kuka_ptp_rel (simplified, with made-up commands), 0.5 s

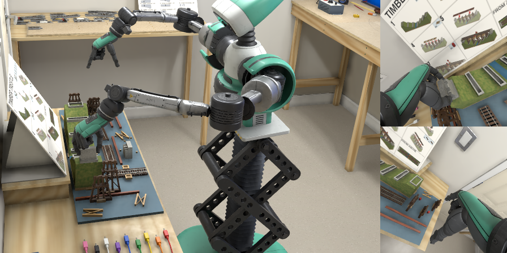R joints 109 80 -91 112 77 -70 35, 504 -342 220, 0 0 -100, 100 -1 0, 72, tips 15 -12 123, 15 105 124, 6 43 75, -10 40 66, -21 39 60. L joints 100 47 -95 87 68 -61 48, 632 210 146, -1 -2 -100, -100 -2 1, 28, tips 15 -17 124, 15 -75 125, 6 -45 63, -10 -43 56, -22 -42 51. Torso joints 272. Base. Camera 777 1657 981, -28 -84 -46, -96 29 6

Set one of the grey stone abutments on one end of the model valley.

L: GRIP(38.2)
L: SET_thumb({thumb_x -0.6, thumb_y 12.5, thumb_z 0.2})
L: SET_index({index_x -0.6, index_y -13.9, index_z 0.7})
L: SET_middle({middle_x 0.0, middle_y 1.5, middle_z 5.6})
L: SET_ring({ring_x 0.1, ring_y 1.2, ring_z 4.3})
L: SET_little({little_x 0.3, little_y 1.7, little_z 1.7})
